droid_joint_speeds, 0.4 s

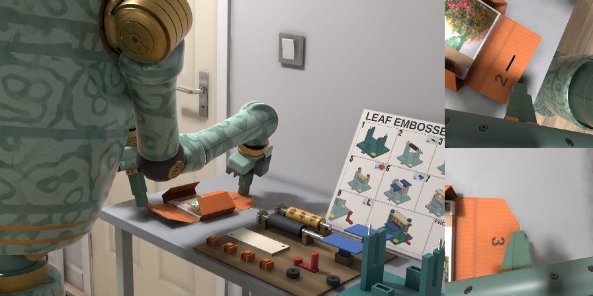R joints 35 -16 21 83 145 106 51, 576 -187 17, 31 28 -91, 94 -24 25, 0. L joints 61 17 -85 101 85 -85 7, 356 -44 36, -13 -32 -94, -98 17 8, 0. Torso joints 253. Camera -857 -823 558, 87 42 -27, 44 -90 1

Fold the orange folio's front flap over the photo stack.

[0.00, 0.00, 0.00, 0.00, 0.00, 0.00, 0.00, 1.00, 0.16, -0.09, 0.06, -0.10, 0.15, -0.08, -0.37, 1.00, 0.000]
